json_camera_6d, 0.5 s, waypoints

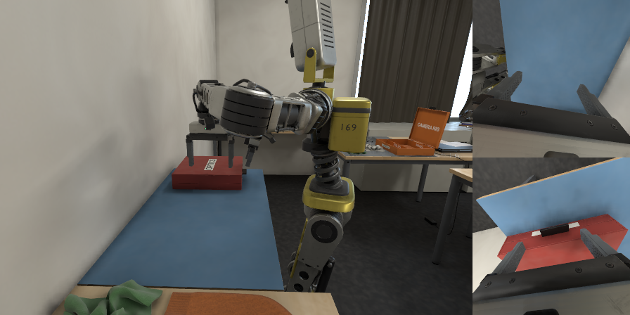R 58 14 1278, -27 92 28, -4 28 -96, 110. L -77 15 783, 0 96 28, -99 -4 12, 110. Base. Camera 466, 0 -96 -28
{"right": {"position": [0.058, 0.014, 1.278], "rotation": [0.961, 0.274, 0.040, -0.039, 0.277, -0.960], "gripper": 0.110}, "left": {"position": [-0.077, 0.015, 0.783], "rotation": [-0.130, 0.278, -0.952, -0.992, -0.036, 0.124], "gripper": 0.110}, "base": [0.000, 0.000, 0.000]}

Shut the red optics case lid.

{"right": {"position": [0.055, -0.050, 1.289], "rotation": [0.997, 0.071, -0.021, -0.040, 0.278, -0.960], "gripper": 0.110}, "left": {"position": [-0.077, 0.015, 0.783], "rotation": [-0.130, 0.278, -0.952, -0.992, -0.036, 0.124], "gripper": 0.110}, "base": [0.000, 0.000, 0.000]}
